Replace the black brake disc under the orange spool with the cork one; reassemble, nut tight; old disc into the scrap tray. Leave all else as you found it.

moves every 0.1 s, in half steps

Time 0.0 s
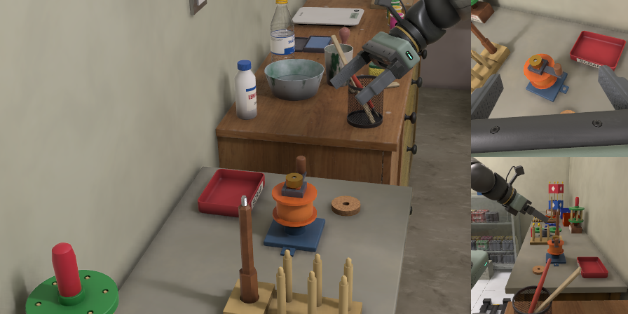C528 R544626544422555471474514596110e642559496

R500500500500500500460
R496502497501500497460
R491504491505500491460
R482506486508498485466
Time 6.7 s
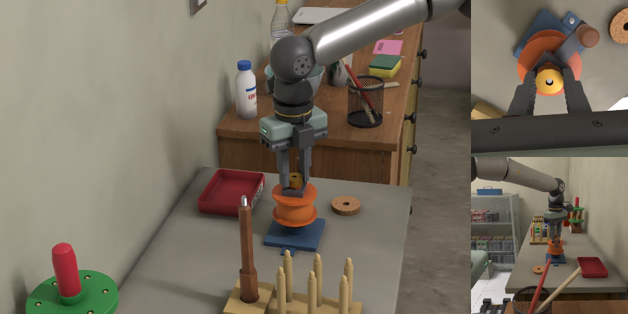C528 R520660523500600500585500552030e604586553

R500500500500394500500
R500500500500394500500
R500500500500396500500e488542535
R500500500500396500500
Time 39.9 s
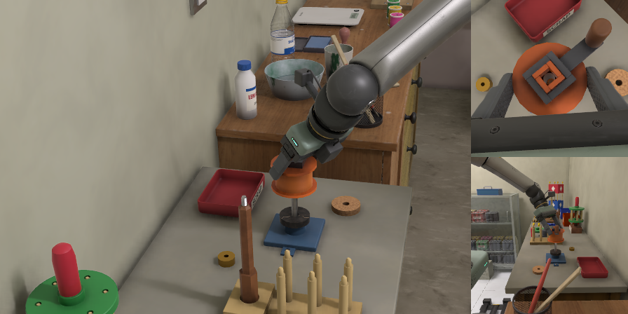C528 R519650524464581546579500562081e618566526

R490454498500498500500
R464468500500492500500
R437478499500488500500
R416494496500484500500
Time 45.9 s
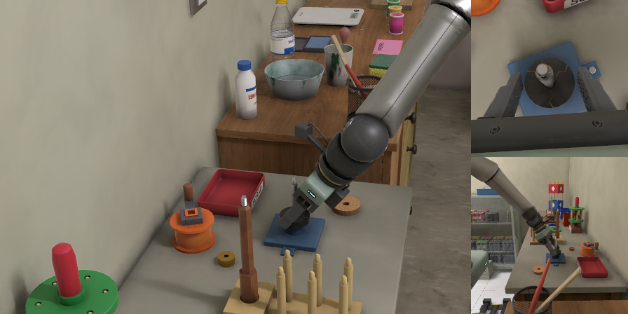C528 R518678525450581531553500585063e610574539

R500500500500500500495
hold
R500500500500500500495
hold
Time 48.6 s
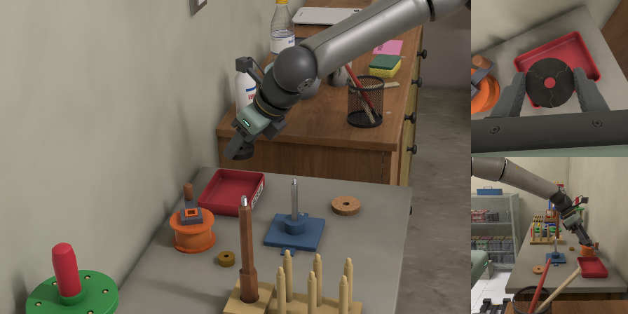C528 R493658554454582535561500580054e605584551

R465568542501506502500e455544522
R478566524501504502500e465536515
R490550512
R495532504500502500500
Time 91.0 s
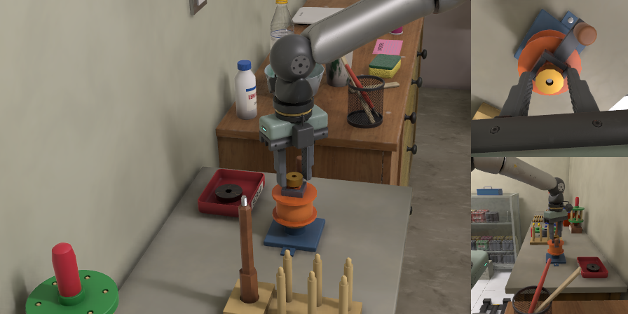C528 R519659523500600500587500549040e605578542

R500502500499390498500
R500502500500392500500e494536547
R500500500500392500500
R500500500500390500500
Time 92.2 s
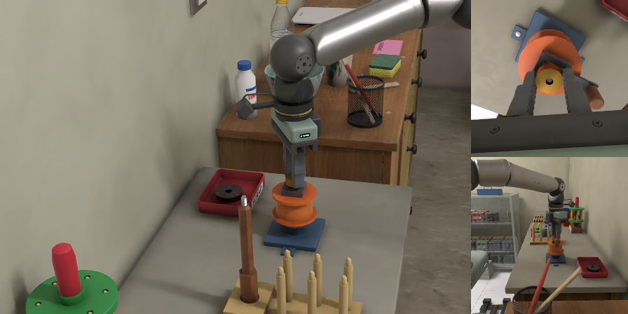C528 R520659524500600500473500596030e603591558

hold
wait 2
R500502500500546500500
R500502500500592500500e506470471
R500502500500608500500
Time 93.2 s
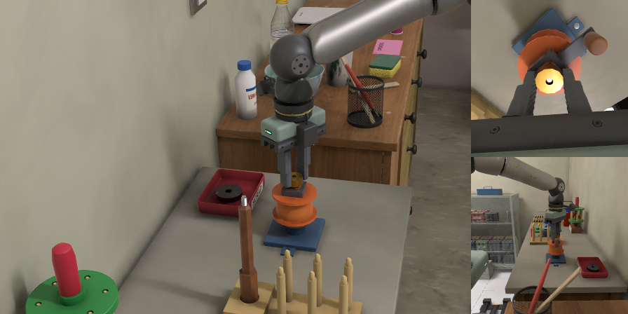C528 R520659523500600500585500552030e605579544

R500502500500610500500
R501502502500608500500
R501502502500608500500
R501502502500610500500
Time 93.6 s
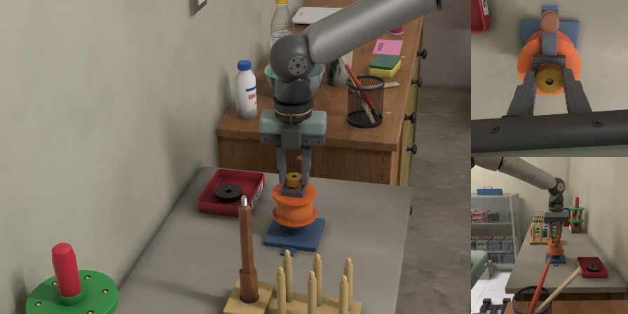C528 R519659523500600500596500472030e605574535

R501502502500610500500
R501502502500608500500e499488471
R501502502500608500500
R501502502500610500500
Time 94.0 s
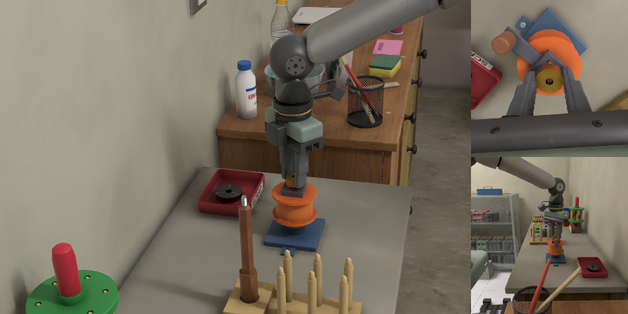C528 R519659523500600500543500410030e605571528

R501502502500610500500
R501502502500608500500
R501502502500608500500e499494480
R501502502500610500500
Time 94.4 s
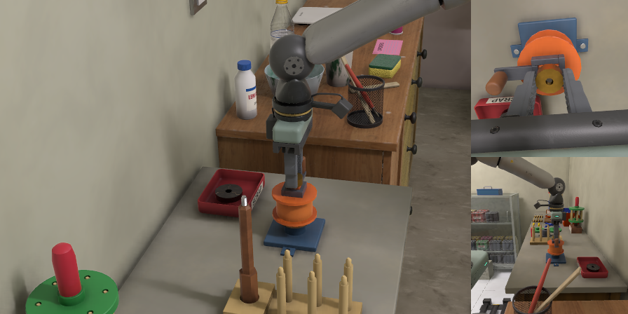C528 R519659524500600500462500407030e605570522

R501502502500610500500
R500502500500610500500
R500502500500610500500
R500502500500608500500
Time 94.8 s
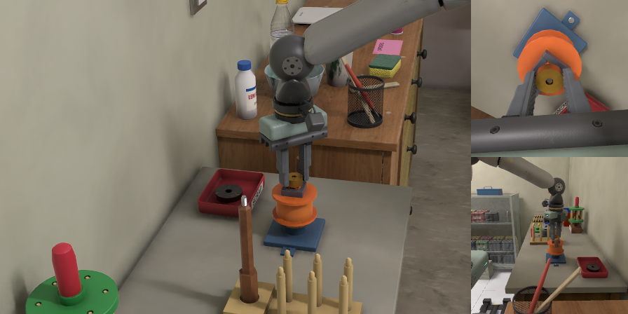C528 R519659524500600500406500467030e604569517

R500502500500608500500e498498487
R500502500500610500500
R500502500500610500500
R500502500500608500500
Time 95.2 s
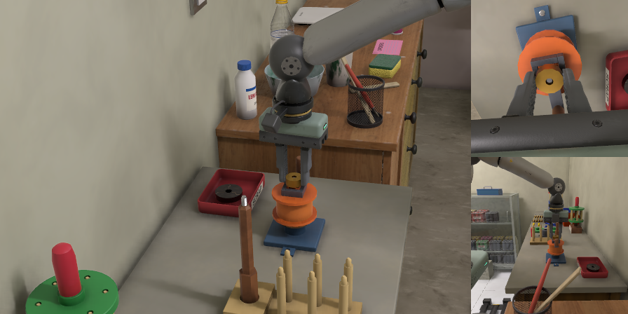C528 R519660524500600500412500548030e603568514

R500502500500610500500
R500502500500610500500
R500502500500602500500
R500500500500562500500
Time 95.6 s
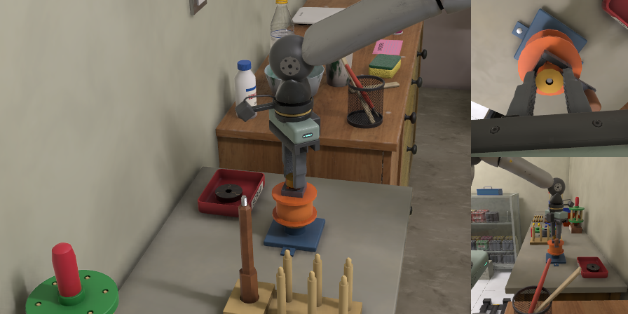C528 R520660524500600500470500595030e603568510

R500500500500522500500
hold
hold
R500500500500498500510
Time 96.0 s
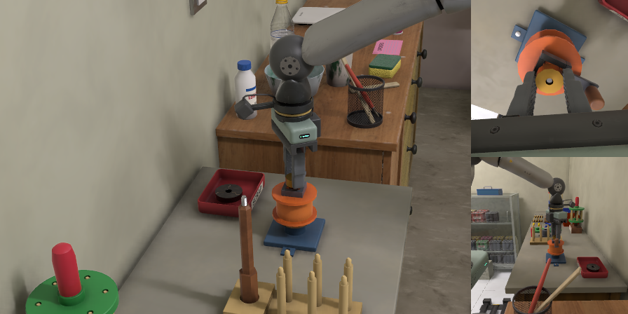C528 R520660524500600500474500596030e603568509

hold
hold
hold
R500500500500492500500
R500500500500454500500e504500513
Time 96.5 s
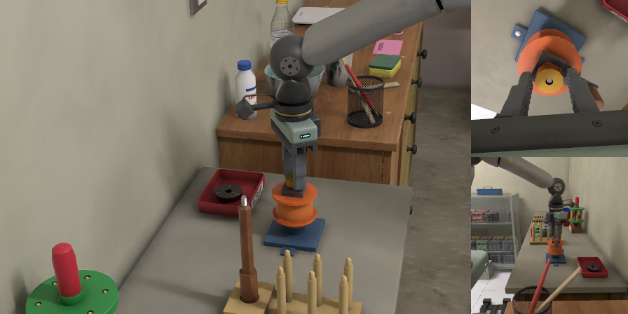C528 R520660524500600500471500596040e603568510

R500502500500414500500
R499502503500394500500
R499500498500390500500
R500498500500390500500
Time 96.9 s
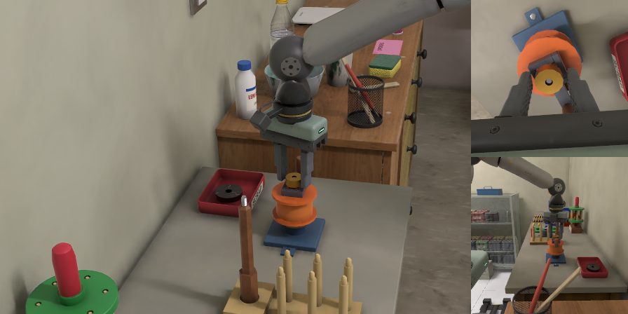C528 R519660524500600500414500551040e603568513

R500500500500392500500
R500500500500392500500
R500500500500390500500e504504522
R501500502500390500500
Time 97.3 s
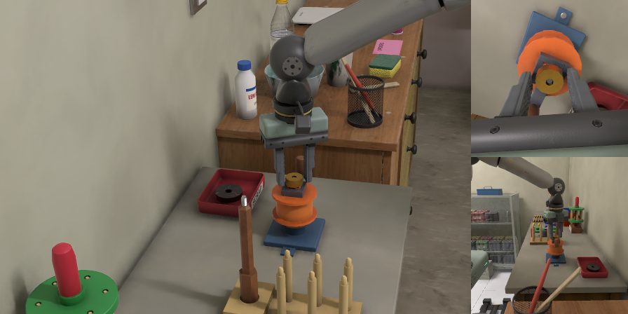C528 R519660523500600500405500470040e604568517

R501500502500392500500
R499500498500392500500
R500502500500390500500
R500500500500390500500e502506526
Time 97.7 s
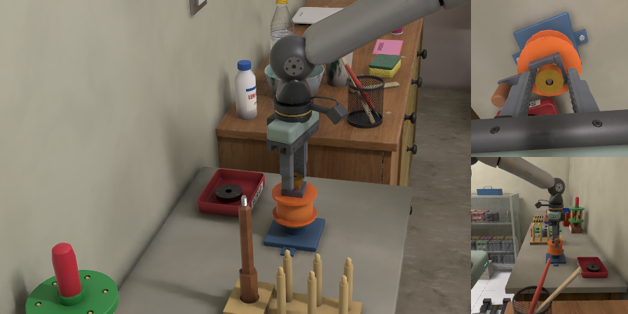C528 R519660524500600500458500409040e605569521

R500500500502390499500
R500500500502390499500
R500500500500390500500
R500500500500392500500e502512532
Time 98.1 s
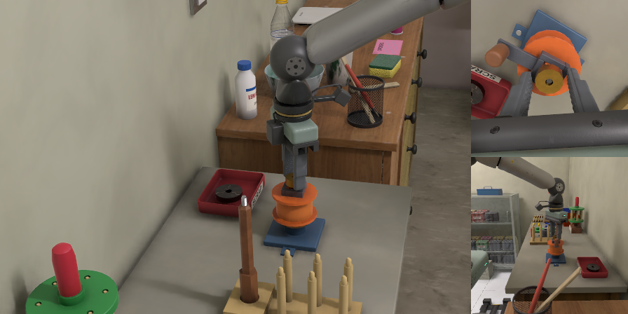C528 R520660524500600500540500408040e605571526

R500502500500392500500
R500500500500392500500
R500500500500390500500
R500500500502390499500e499518538
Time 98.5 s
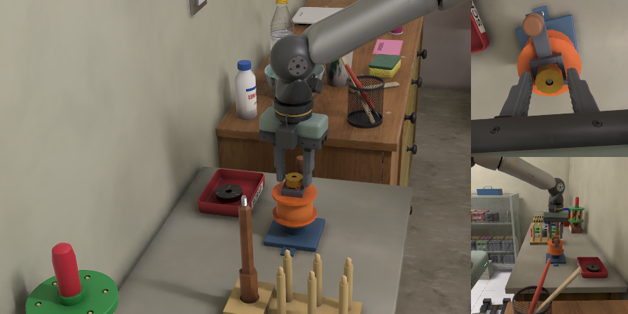C528 R520660524500600500595500468040e606574534

R500500500502392499500
R500500500500392500500
R500500500500390500500
R500502500500390500500
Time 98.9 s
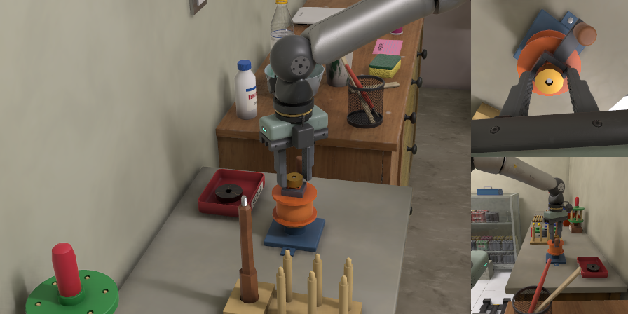C528 R520660524500600500587500549040e605578543

R500502500500392500500e495534549
R500500500500392500500
R500500500500392500500
R499500498500392500500
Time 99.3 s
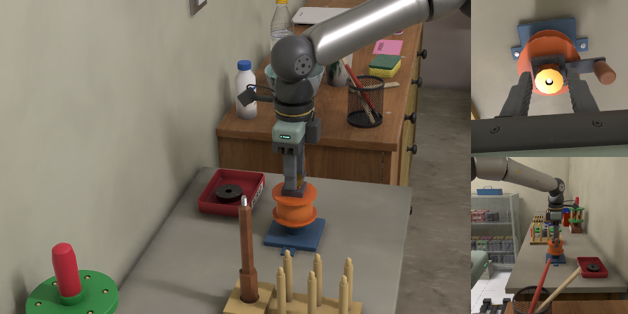C528 R520660524500600500522500598040e604586553

R500500500502398499500
R500500500500436500500
R500500500499478498500
hold
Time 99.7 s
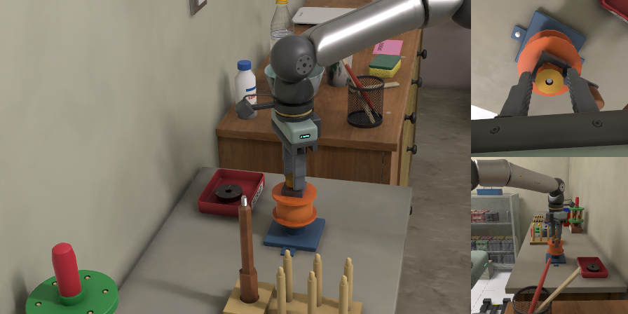C528 R520660524500600500473500596040e603591557

R499500498500500500460
R500500500
hold
hold
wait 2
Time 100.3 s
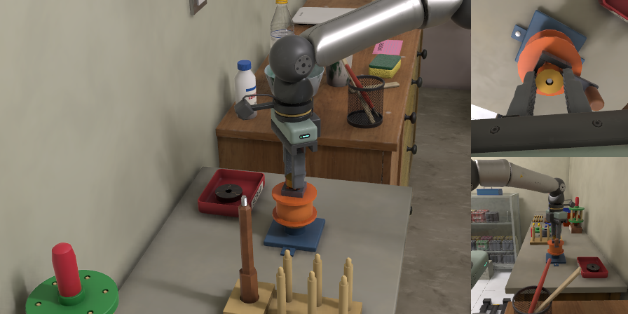C528 R520660524500600500473500596030e603591557

R500500500500548500500
R500500500500594500500e507468470
R500500500500608500500
R500502500500608500500
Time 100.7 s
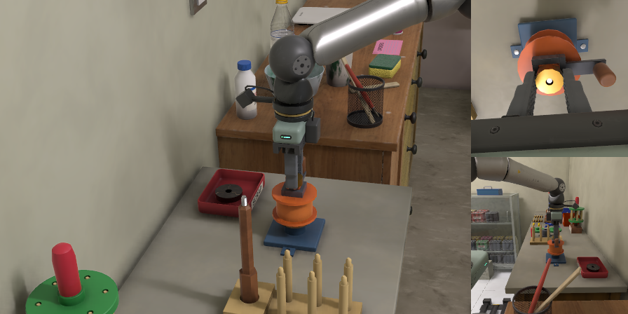C528 R520660524500600500538500593030e604585552

R500502500500608500500
R500502500500608500500e505470460
R500502500500610500500
R500500500500610500500
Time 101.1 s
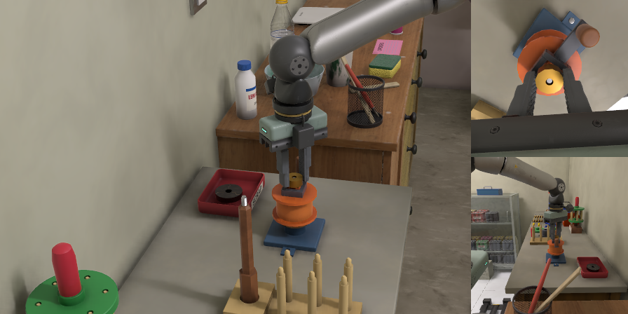C528 R519660524500600500594500534030e605578542

R500500500500608500500
R500500500500608500500e502482463
R500500500500610500500
R501500502500608500500
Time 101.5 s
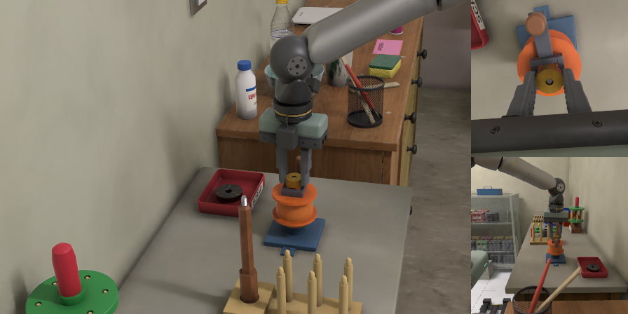C528 R519660523500600500588500453030e605573533

R501500502500608500500
R500500500500608500500
R500500500500608500500e497492475
R500500500500608500500
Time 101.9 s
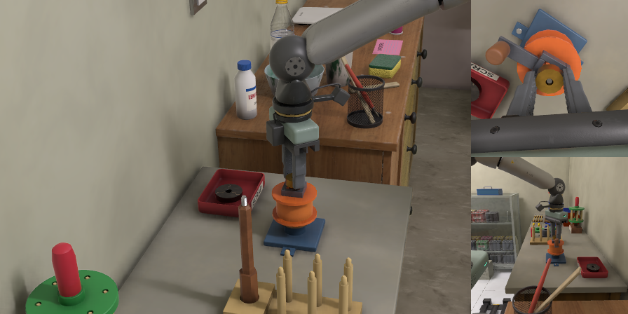C528 R519660524500600500525500403030e605571526

R501500502500610500500
R501500502500610500500
R500500500500610500500
R500500500500612500500
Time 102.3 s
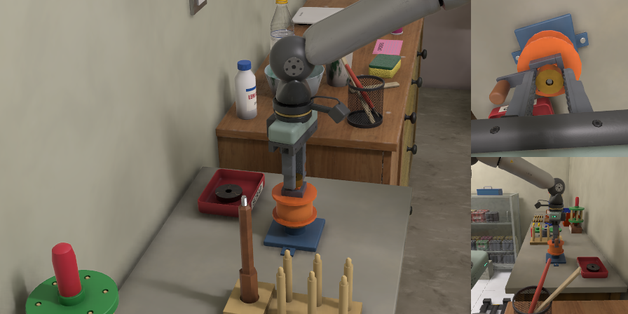C528 R519660523500600500446500416031e604569520

R500500500500612500500e497496486
R501500502500612500500
R501500502500612500500
R500500500500612500500
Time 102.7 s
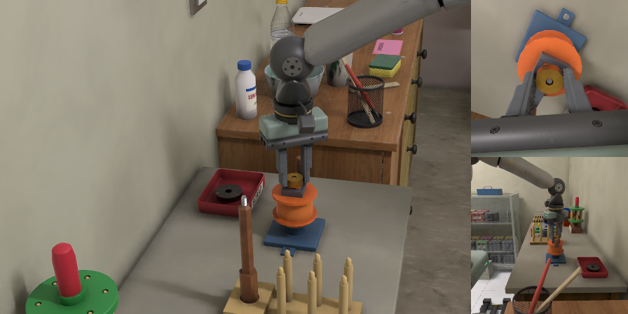C528 R519660524500600500402500483032e604568517

R500500500500612500500
R500500500500610500500
R500500500500590500500
R500500500500572500500
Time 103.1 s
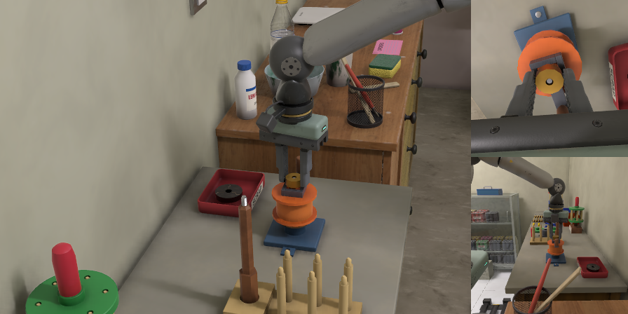C528 R520660524500600500415500553031e603568513

R500500500500552500500
R500500500500536500500
R501500502500522500500
hold
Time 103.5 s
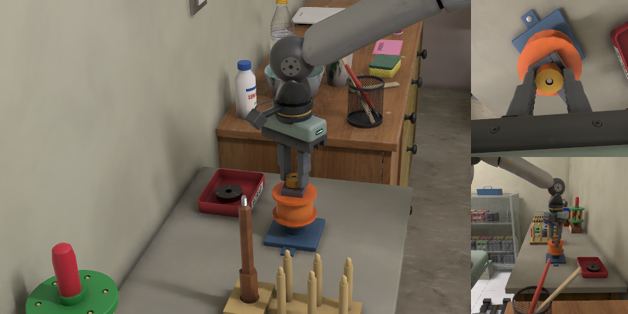C528 R520660524500600500428500570030e603568512

hold
R500500500500504500517
hold
hold
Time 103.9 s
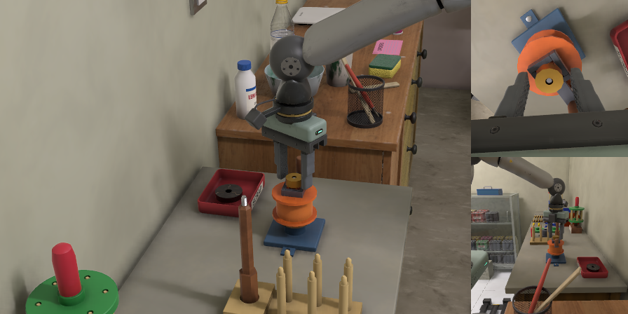C528 R520660524500600500429500570047e603568512

hold
hold
hold
R500486500
R500470500501500502500
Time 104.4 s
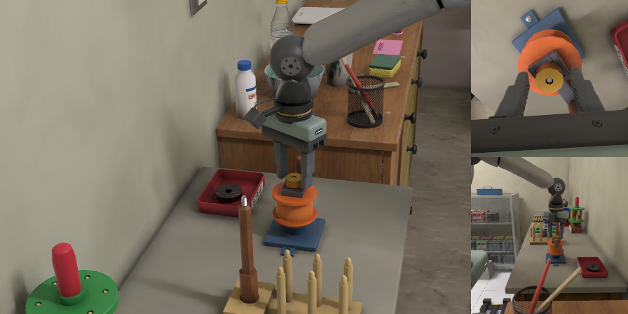C528 R520659524500600500429500571047e603568511

R506452499502500508500
R514438497503500516500
R530428494506500522500
R542428491505500524500
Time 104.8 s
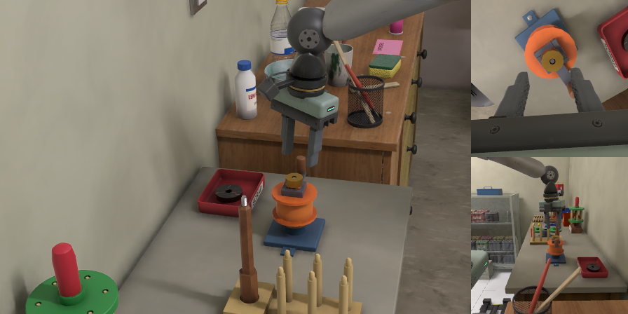C528 R523646523489599503430491571047e615563507

R544436490504500522500
R539448492504500518500
R524464495503500514500
R512476497502500508500
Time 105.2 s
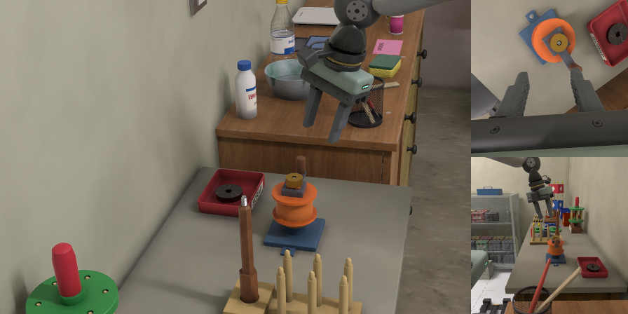C528 R531634521474596505432478570047e633559499

R504488498
R500496500500500500500
hold
hold
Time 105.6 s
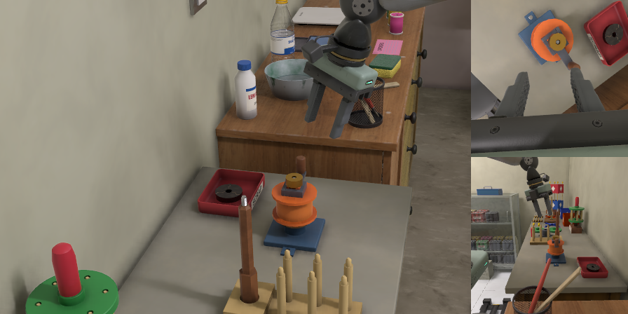C528 R531632521473596506433477570047e634559498

hold
hold
hold
hold
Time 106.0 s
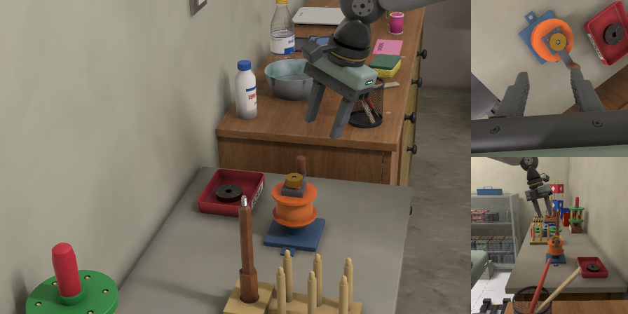C528 R531632521473596506433477570047e634559498

hold
hold
hold
hold
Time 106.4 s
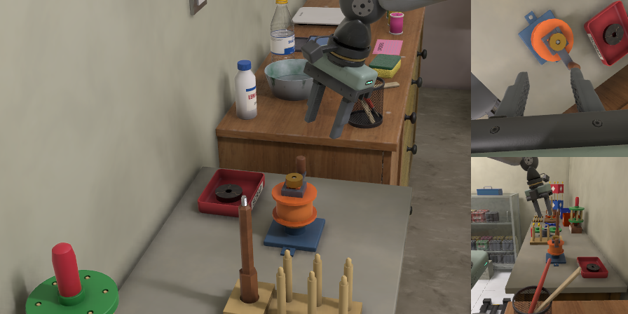C528 R531632521473596506433477570047e634559498

done
